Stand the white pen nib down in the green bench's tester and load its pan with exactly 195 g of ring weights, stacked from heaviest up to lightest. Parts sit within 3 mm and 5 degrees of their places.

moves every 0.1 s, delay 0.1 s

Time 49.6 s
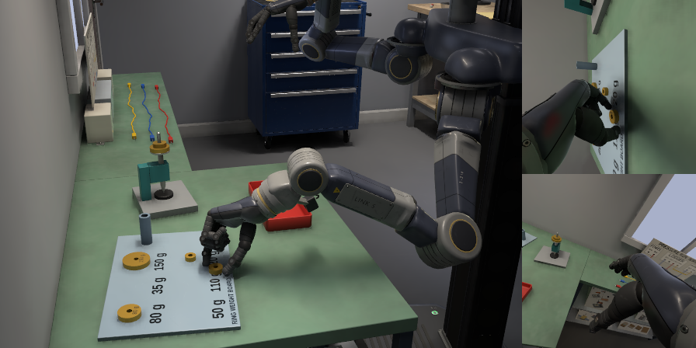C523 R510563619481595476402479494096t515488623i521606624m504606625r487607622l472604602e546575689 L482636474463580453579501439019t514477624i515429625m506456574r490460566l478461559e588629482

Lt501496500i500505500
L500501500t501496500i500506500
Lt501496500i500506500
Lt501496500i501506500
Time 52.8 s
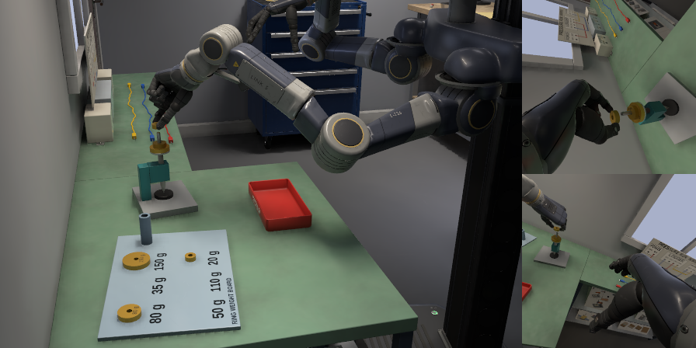C523 R510563620481595476402479494096t515488623i521606624m504606625r487607622l472604602e546575689 L447592549445581478536499407011t515473624i515436626m507456568r490459560l479460554e540589505

hold
hold
L500504501499501500500
L500508502498501501500
L500509501
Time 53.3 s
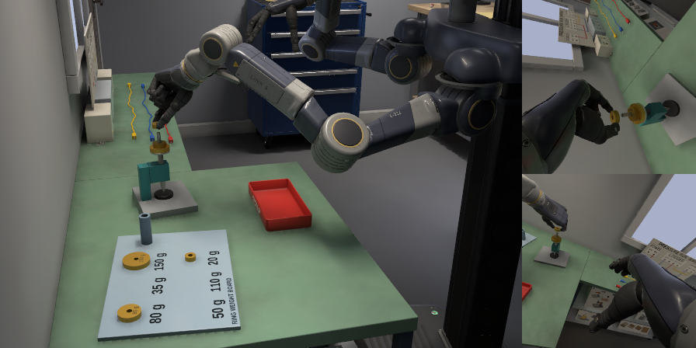C523 R510563620481595476402479494096t515488623i521606624m504606625r487607622l472604602e546575689 L446593549445580478536499407011t515473624i515436626m507456568r490459560l479460554e540590505

L501507499
L502508499
L502510500
L502511500500500501500e503506496
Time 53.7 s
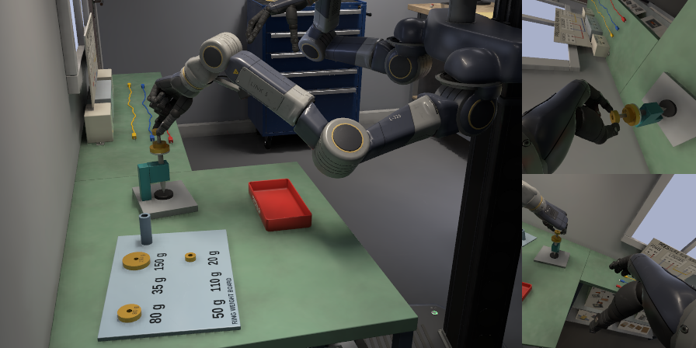C523 R510563620481595476402479494096t515488623i521606624m504606625r487607622l472604602e546575689 L446597549444580477535498406011t515473624i515436626m507456568r490459560l479460554e540592505

L503511499501500501500
L503507499
hold
hold
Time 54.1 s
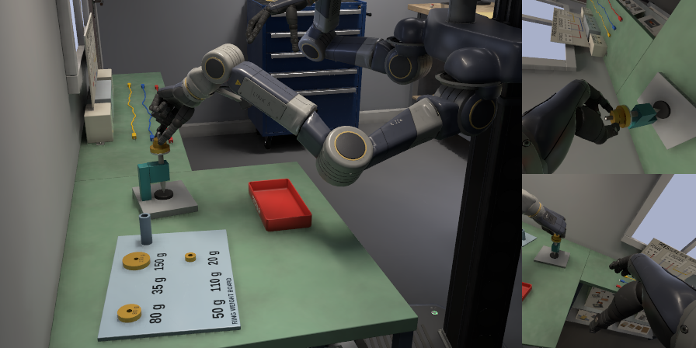C523 R510563620481595476402479494096t515488623i521606624m504606625r487607622l472604602e546575689 L447601549443579478535499406011t515473624i515436626m507456568r490459560l479460554e542595503

Lt499496499i500504499
Lt500499500i500501500
Lt500501500i500499500
Lt500502500i500498500
Lt500503500i500497500
Lt500504500i500496500
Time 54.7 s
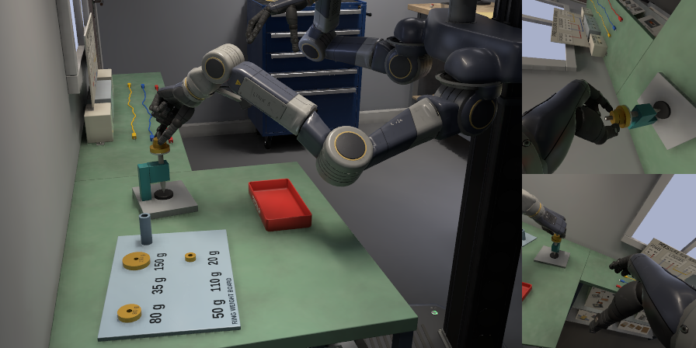C523 R510563620481595476402479494096t515488623i521606624m504606625r487607622l472604602e546575689 L447601549443579478535499406014t514474624i515434626m507456568r490459560l479460554e542595503

Lt501507500i500491500m500500502r500500502l500500502
Lt501505500i500493499m500501504l500501504
Lm500501505
Lm500500504r500500502
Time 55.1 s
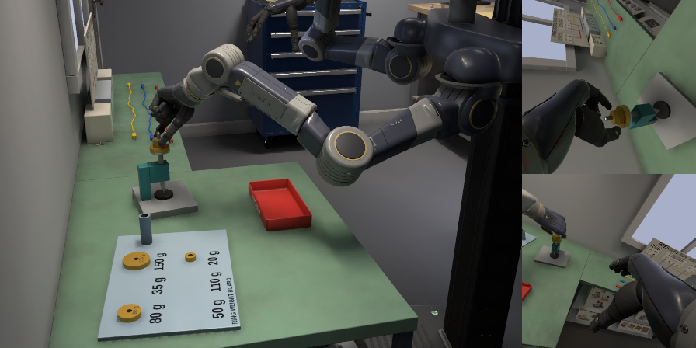C523 R510563620481595476402479494096t515488623i521606624m504606625r487607622l472604602e546575689 L447601549443579478535499406024t515480624i515426625m507456571r491459562l479461557e542595503

Ll500500502
L501499499r499500502
L501497500t500505500i500496500m500500501r499500502
L506492502t500512500i500488500
L512485504t500512500r500500502
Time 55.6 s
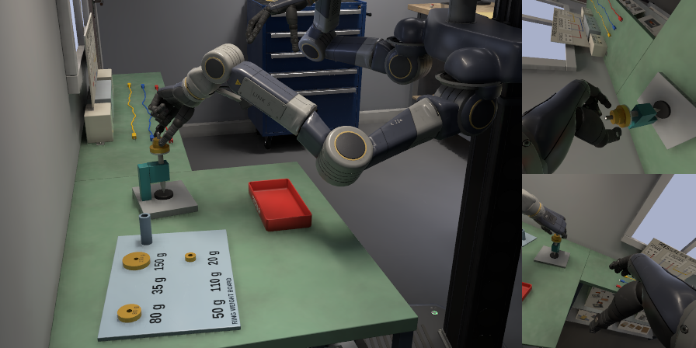C523 R510563620481595476402479494096t515488623i521606624m504606625r487607622l472604602e546575689 L447601549443580478535499406028t515483624i515424625m507456574r490459564l478461559e542595503

L520476507
L527469510
L534468512
L537470514
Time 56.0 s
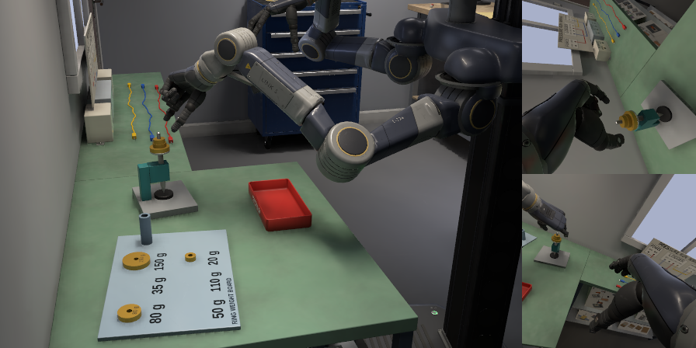C523 R510563620481595476402479494096t515488623i521606624m504606625r487607622l472604602e546575689 L455591552443579478535499406043t515493624i515414625m507456574r490459566l478461559e542592502

L537473514
L534475513e500484497
L526481510
L517488506500500500500
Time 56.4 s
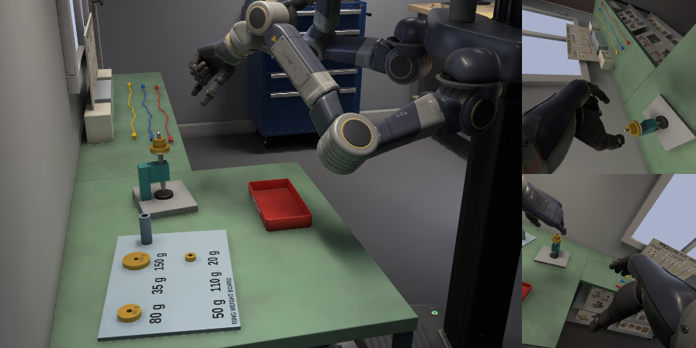C523 R510563620481595476402479494096t515488623i521606624m504606625r487607622l472604602e546575689 L470579558443579478535499406043t515494624i515414625m507456574r490459566l478461559e543587499

L509494503
hold
hold
hold
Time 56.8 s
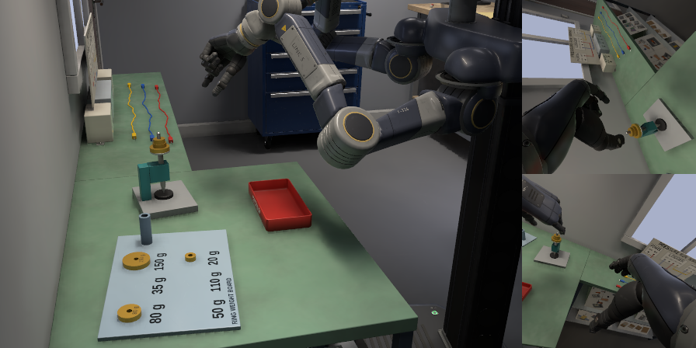C523 R510563620481595476402479494096t515488623i521606624m504606625r487607622l472604602e546575689 L475576560443579478535499406043t515494624i515414625m507456574r490459566l478461559e543585499

hold
hold
hold
hold
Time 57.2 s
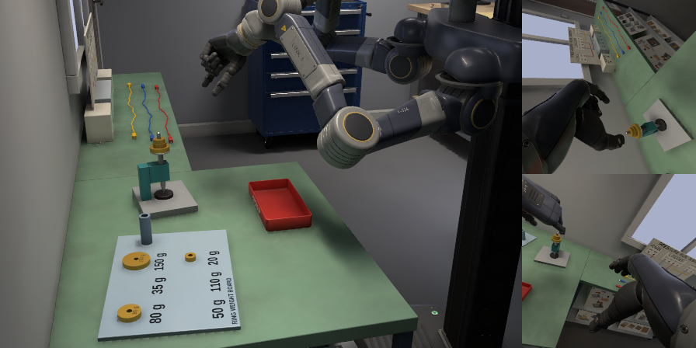C523 R510563620481595476402479494096t515488623i521606624m504606625r487607622l472604602e546575689 L475576560443579478535499406043t515494624i515414625m507456574r490459566l478461559e543585499

hold
hold
hold
hold
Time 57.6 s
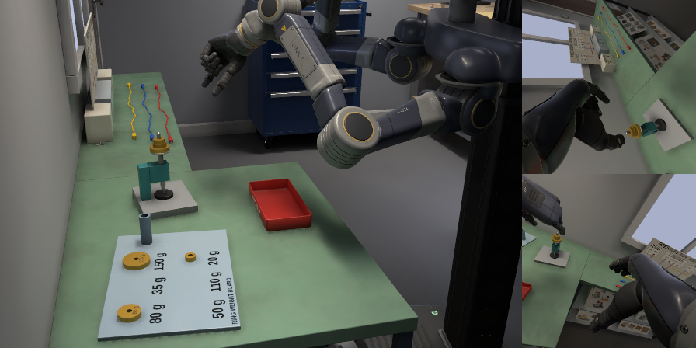C523 R510563620481595476402479494096t515488623i521606624m504606625r487607622l472604602e546575689 L475576560443579478535499406043t515494624i515414625m507456574r490459566l478461559e543585499

done
